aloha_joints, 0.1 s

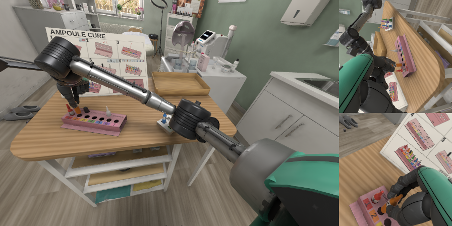R joints 85 8 -58 82 33 -88 60, 640 60 912, 6 14 -99, 100 -1 6, 8, tips 15 35 124, 24 58 125, 6 58 125, -10 42 56, -22 42 51. L joints 123 80 -93 95 136 -73 -108, 539 314 1008, 59 -21 -78, 32 95 -1, 61, tips 15 5 124, 15 -99 126, 6 -44 74, -10 -40 66, -21 -39 60. Torso joints 152. Base. Head -30 28. Camera 188 -45 1198, 63 -44 -65, -48 -87 12
[2.146, 1.402, -1.625, 1.658, 2.376, -1.277, -1.876, 0.64, 0.015, 0.005, 0.124, 0.015, -0.099, 0.126, 0.006, -0.044, 0.074, -0.010, -0.040, 0.066, -0.021, -0.039, 0.060, 1.477, 0.147, -1.013, 1.438, 0.569, -1.529, 1.041, 0.08, 0.015, 0.035, 0.124, 0.024, 0.058, 0.125, 0.006, 0.058, 0.125, -0.010, 0.042, 0.056, -0.022, 0.042, 0.051, 0.152, 0.000, 0.000, 0.000, -0.520, 0.490]

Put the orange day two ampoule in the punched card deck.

[2.146, 1.402, -1.625, 1.658, 2.376, -1.277, -1.876, 0.64, 0.015, 0.006, 0.124, 0.015, -0.099, 0.125, 0.006, -0.044, 0.074, -0.010, -0.040, 0.066, -0.021, -0.039, 0.060, 1.471, 0.147, -1.015, 1.441, 0.565, -1.526, 1.045, 0.00, 0.016, 0.046, 0.121, 0.023, 0.053, 0.123, 0.006, 0.052, 0.123, -0.011, 0.042, 0.056, -0.021, 0.041, 0.051, 0.152, 0.000, 0.000, 0.000, -0.519, 0.490]
